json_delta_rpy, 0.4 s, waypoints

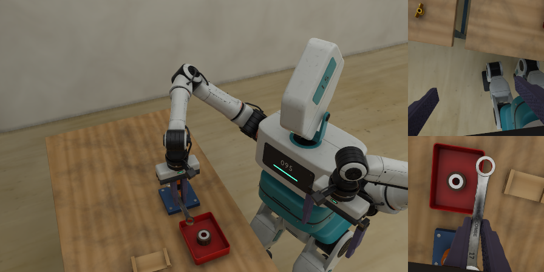R 445 -189 183, 0 -1 -100, 95 -30 0, 17. L 279 247 300, 0 0 -100, 0 -100 0, 128. Base. Camera 924 501 1129, -50 -59 -63, -76 65 0

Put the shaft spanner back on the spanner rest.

{"right": {"position": {"x": 63.9, "y": 11.1, "z": -47.0}, "rotation": {"roll": 0.2, "pitch": -0.5, "yaw": 35.5}, "grip": 0.07}, "left": {"position": {"x": 0.0, "y": -0.2, "z": 0.0}}, "base": {"forward": -0.1, "left": 0.0, "turn_left": 0.0}}
